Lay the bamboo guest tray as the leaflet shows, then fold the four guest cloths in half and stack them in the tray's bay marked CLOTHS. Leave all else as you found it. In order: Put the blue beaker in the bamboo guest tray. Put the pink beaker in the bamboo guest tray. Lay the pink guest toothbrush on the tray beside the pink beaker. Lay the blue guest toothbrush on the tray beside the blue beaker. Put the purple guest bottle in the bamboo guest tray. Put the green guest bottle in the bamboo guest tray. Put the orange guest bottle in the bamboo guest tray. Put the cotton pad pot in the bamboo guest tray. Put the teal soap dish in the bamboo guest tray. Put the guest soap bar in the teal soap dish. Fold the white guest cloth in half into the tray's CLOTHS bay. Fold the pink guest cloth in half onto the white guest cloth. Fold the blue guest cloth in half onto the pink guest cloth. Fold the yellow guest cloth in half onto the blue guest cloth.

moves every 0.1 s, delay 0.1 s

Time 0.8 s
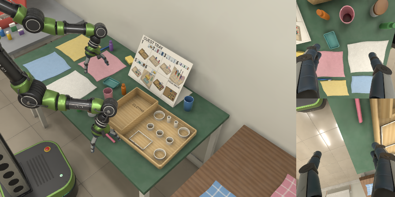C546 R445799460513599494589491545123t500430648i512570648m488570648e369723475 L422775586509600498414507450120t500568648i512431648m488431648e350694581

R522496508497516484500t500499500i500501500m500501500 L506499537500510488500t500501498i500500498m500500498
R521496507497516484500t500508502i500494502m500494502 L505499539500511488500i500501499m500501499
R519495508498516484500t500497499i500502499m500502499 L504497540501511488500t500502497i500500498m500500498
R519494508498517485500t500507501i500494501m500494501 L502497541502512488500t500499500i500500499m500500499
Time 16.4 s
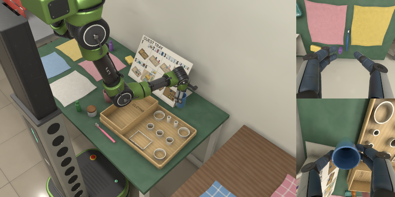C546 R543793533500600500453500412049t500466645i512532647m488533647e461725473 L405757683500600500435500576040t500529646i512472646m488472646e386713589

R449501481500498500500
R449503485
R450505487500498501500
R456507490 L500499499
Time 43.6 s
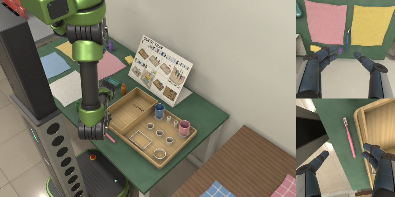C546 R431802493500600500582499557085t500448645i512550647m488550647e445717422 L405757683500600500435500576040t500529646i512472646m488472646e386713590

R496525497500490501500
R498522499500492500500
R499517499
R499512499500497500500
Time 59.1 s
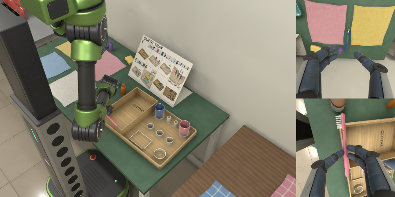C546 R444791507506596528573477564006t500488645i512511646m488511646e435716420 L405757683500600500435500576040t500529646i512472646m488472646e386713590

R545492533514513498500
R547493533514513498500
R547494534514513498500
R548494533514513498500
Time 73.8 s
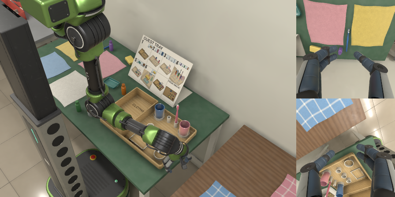C546 R529782416500600500405500468054t500464646i512535646m488535646e444729464 L405760683500600500435500576040t500529646i512472646m488472646e386715590

R499499499e502519498 L500517499e501518501
Re503521498 L499520499e500520501
Re503523497 L499522500e500522501
Re504525497 L499524500e500524501
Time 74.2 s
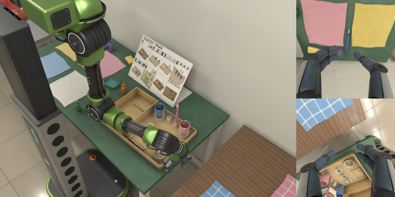C546 R529782416501600500405500468054t500464646i512535646m488535646e445737463 L406767683500600500435500576040t500529646i512472646m488472646e386723590

Re505526496 L499526499e500526501
Re505527496 L499527499e500527500
Re506527495 L499528499e500527500
Re507527495 L499528499e500527500
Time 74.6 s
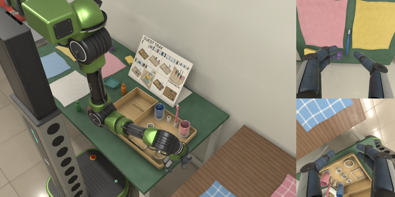C546 R529782416501600500405500468054t500464646i512535646m488535646e446746462 L406776683500600500435500576040t500529646i512472646m488472646e386732590

Re507527494 L499529499e500527500
Re508527494 L500529499e500527500
Re509527493 L500529499e500527501
Re509527493 L500529500e500527500
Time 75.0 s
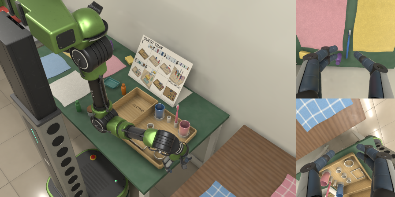C546 R529782416501600500405500468054t500464646i512535646m488535646e448754461 L406786683500600500435500576040t500529646i512472646m488472646e386741589

Re510527493 L499528500e500527500
Re510527492 L499528500e500527501
Re511527491 L499526499e500527500
Re512526491 L499525499e500527501
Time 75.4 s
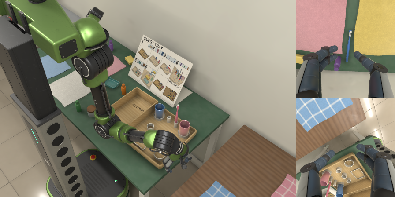C546 R529782416501600500405500468054t500464646i512535646m488535646e451763459 L406795683500600500435500576040t500529646i512472646m488472646e386750589

Re512526491 L499523499e500527501
Re513526490 L500522499e501527501
Re512523491 L500519499e501524501
R500500499e510519492 L500517499e501520501
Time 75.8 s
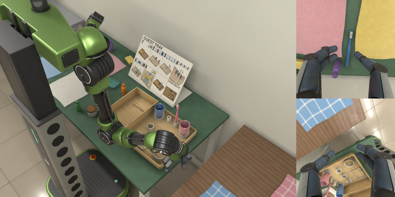C546 R529782416501600500405500468054t500464646i512535646m488535646e454772456 L406802683500600500435500576040t500529646i512472646m488472646e386758589

Re508514494 L499514500e500515501
R499501499e507511495 L499512500e500512501
Re505509496 L499510500e500509501
L499507499e500507500
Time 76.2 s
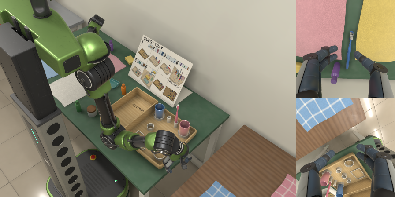C546 R529782416500600500405500468054t500464646i512535646m488535646e457776454 L406807683500600500435500576040t500529646i512472646m488472646e386763590

L499504499
hold
hold
L500501500t500499500
L500502501
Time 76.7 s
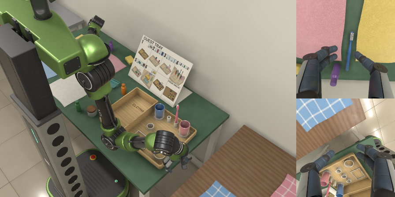C546 R529782416500600500405500468054t500464646i512535646m488535646e457777453 L406808683500600500435500576040t500529646i512472646m488472646e386764590

L501504504t500495499i500503500m500503500
L502505506t500496500
L502507508t500494498i500504499m500504499
L503509509t500488497i500509498m500509498
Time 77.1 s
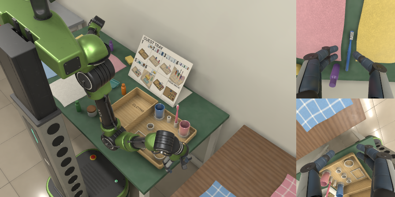C546 R529782416500600500405500468054t500464646i512535646m488535646e457777453 L406809684500600500435500576034t500525645i512474646m488474646e387763591

L503510509t500499500i500501500m500501500
L503510510t500494498i500505499m500505499
L503510510t500503502i500500501m500500501
L503511510t500498500i500502500m500502500
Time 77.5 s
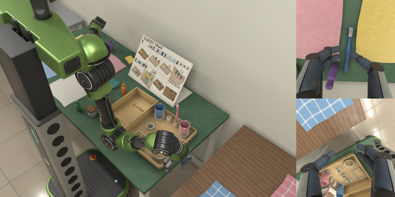C546 R529782416500600500405500468054t500464646i512535646m488535646e457777453 L407813688500600500435500576022t500518643i512479645m488479645e388761594

L503512508t500490497i500508498m500508498
L502513507t500499500i500501500m500501500
L501514504t500493498i500506499m500506499
L500513502t500507503i500497502m500497502
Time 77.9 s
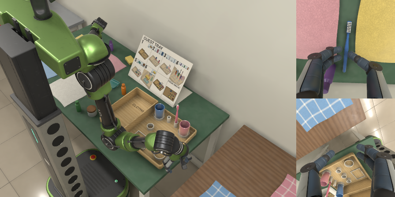C546 R529782416500600500405500468054t500464646i512535646m488535646e457777453 L408816690500600500435500576013t500513643i512484645m488484645e389759596

L500510501
L500507500
L500504500
hold
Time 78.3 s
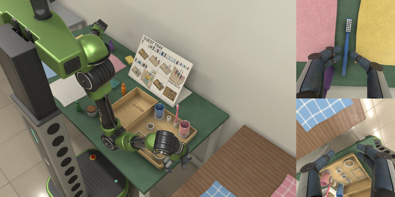C546 R529782416500600500405500468054t500464646i512535646m488535646e457777453 L409820691500600500435500576021t500520645i512481646m488481646e389758597

hold
L499500499500499500500
hold
hold
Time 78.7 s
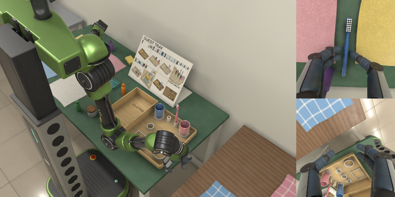C546 R529782416500600500405500468054t500464646i512535646m488535646e457777453 L409821691500600500434500576022t500520645i512481647m488481647e389758597

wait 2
L500501500
L500502500
L500503500
L499503499
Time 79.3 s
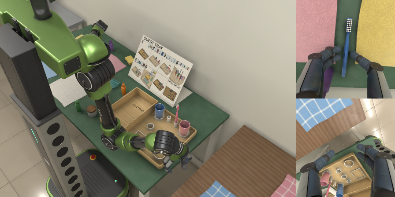C546 R529782416500600500405500468054t500464646i512535646m488535646e457777453 L409821691500600500434500575022t500520646i512481647m488481647e389758597

L499503499
L499503499
L499503499
L499503499
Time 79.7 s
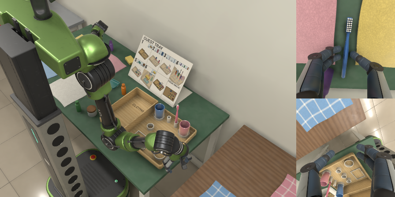C546 R529782416500600500405500468054t500464646i512535646m488535646e457777453 L409822691500600500434500575022t500520646i512481647m488481647e389758597

L499503499
L499503499
L500504499
L499499499
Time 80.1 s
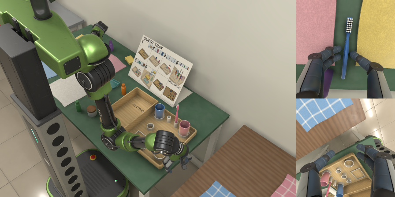C546 R529782416500600500405500468054t500464646i512535646m488535646e457777454 L409823691500600500434500575022t500520645i512481647m488481647e389758598

hold
hold
hold
hold
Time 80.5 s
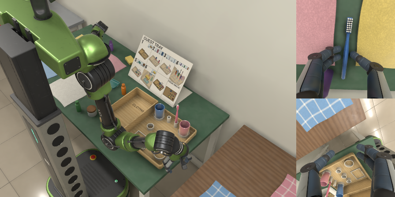C546 R529782416500600500405500468054t500464646i512535646m488535646e457777454 L409823691500600500434500575022t500520645i512481647m488481647e389758597

hold
L500499500
L500498500t500496500i500504500m500504500
Lt500495500i500505500m500505500
Lt500495500i500505500m500505500
Lt500495500i500505500m500505500
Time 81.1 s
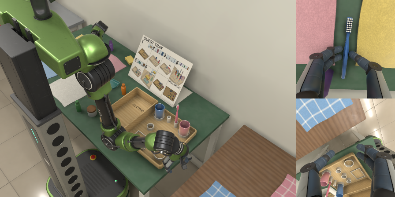C546 R529782416500600500405500468054t500464646i512535646m488535646e457777453 L409823691500600500434500575014t500516645i512485647m488485647e389758597

Lt500495500i500505500m500505500
Lt500495500i500505500m500505500
Lt500500499i500502500m500501500
Lt500496498i500503499m500504499
